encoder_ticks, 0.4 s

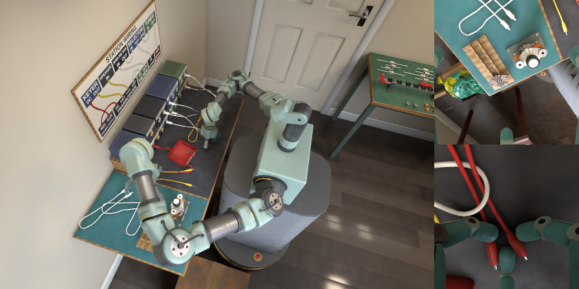R joints 73 45 -87 128 109 -109 -35, 379 -182 1, 1 0 -100, -88 47 -1, 23, tips 0 -19 132, 17 10 132, -17 10 132. L joints 120 49 -93 98 -118 135 -89, 458 282 310, 0 0 -100, 0 -100 0, 142, tips 0 82 147, 71 -41 147, -71 -41 147. Torso joints 267. Base. Camera 152 599 1190, 12 -55 -83, -95 -29 5
2875,2561,1054,3499,3284,809,1655,23,0,-19,132,17,10,132,-17,10,132,3409,2604,994,3162,705,3587,1040,142,0,82,147,71,-41,147,-71,-41,147,267,0,0,2048

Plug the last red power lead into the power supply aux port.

2871,2560,1053,3495,3284,812,1650,14,0,-20,132,10,6,132,-10,6,133,3410,2604,994,3162,705,3588,1040,142,0,82,147,71,-41,147,-71,-41,147,266,0,0,2048
